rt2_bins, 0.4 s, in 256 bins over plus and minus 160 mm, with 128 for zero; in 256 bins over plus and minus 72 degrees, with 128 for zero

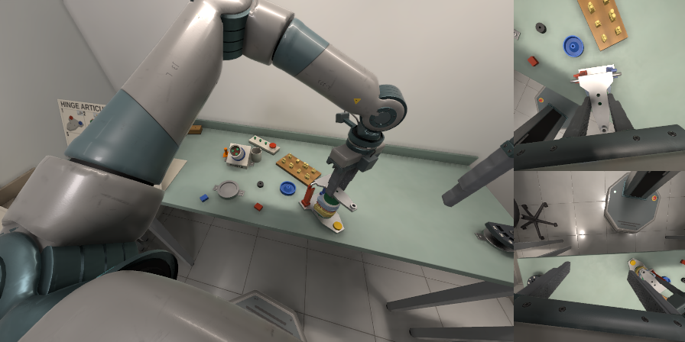R 440 -283 299, 0 0 -100, 0 100 0, 128. L 518 -50 142, 0 0 -100, 78 -63 0, 37. Base. Head 25 47. Camera 127 32 563, 62 29 -73, 43 -90 0

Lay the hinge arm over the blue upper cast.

0 128 128 128 128 128 128 0 128 128 118 128 128 128 201 128 128 128 128 128
